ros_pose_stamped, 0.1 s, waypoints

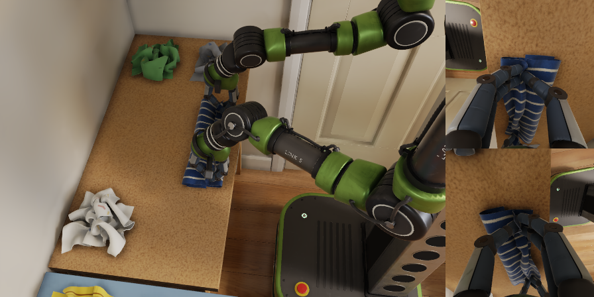R 443 -174 791, 0 0 -100, -100 7 0, 0, tips 0 -7 146, 12 5 147, -12 2 147. L 443 40 784, 5 1 -100, 100 0 5, 0, tips 0 10 146, 12 -4 147, -12 -5 148. Base. Camera 310 586 1697, 10 -56 -82, -99 -14 -3
right_pose: {position: {x: 0.4433, y: -0.1741, z: 0.7906}, orientation: {x: -0.681, y: 0.732, z: -0.002, w: 0.001}}
right_gripper: {position: 0.0000}
right_thumb: {thumb_x: 0.0000, thumb_y: -0.0069, thumb_z: 0.1459}
right_index: {index_x: 0.0115, index_y: 0.0049, index_z: 0.1473}
right_middle: {middle_x: -0.0115, middle_y: 0.0025, middle_z: 0.1472}
left_pose: {position: {x: 0.4434, y: 0.0399, z: 0.7837}, orientation: {x: 0.707, y: 0.707, z: 0.021, w: 0.017}}
left_gripper: {position: 0.0000}
left_thumb: {thumb_x: 0.0000, thumb_y: 0.0102, thumb_z: 0.1462}
left_index: {index_x: 0.0115, index_y: -0.0044, index_z: 0.1471}
left_middle: {middle_x: -0.0115, middle_y: -0.0052, middle_z: 0.1476}
base: {forward: 0.0000, left: 0.0000, turn_left: 0.000}

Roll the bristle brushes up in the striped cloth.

right_pose: {position: {x: 0.4246, y: -0.1757, z: 0.8054}, orientation: {x: -0.685, y: 0.726, z: -0.044, w: 0.041}}
right_thumb: {thumb_x: 0.0000, thumb_y: 0.0160, thumb_z: 0.1327}
right_index: {index_x: 0.0115, index_y: -0.0135, index_z: 0.1379}
right_middle: {middle_x: -0.0115, middle_y: -0.0166, middle_z: 0.1376}
left_pose: {position: {x: 0.4261, y: 0.0413, z: 0.8012}, orientation: {x: 0.706, y: 0.706, z: 0.047, w: 0.040}}
left_gripper: {position: 0.0001}
left_thumb: {thumb_x: 0.0000, thumb_y: -0.0141, thumb_z: 0.1334}
left_index: {index_x: 0.0115, index_y: 0.0126, index_z: 0.1388}
left_middle: {middle_x: -0.0115, middle_y: 0.0137, middle_z: 0.1382}
base: {forward: -0.0004, left: 0.0000, turn_left: 0.000}
